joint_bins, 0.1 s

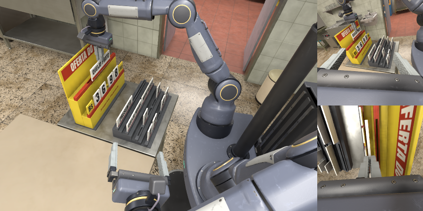R joints -9 40 -12 54 -13 85 100, 597 -260 285, 3 -1 -100, 98 -18 3, 4. L joints 40 -2 3 117 55 93 31, 336 211 367, 25 -95 -19, -92 -16 -37, 110. Torso joints 543. Base. Camera 287 468 829, 3 -68 -73, -99 -13 8

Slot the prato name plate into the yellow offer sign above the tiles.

130 133 128 121 129 130 127 0 128 128 128 128 128 128 128 255 128 128 128 128
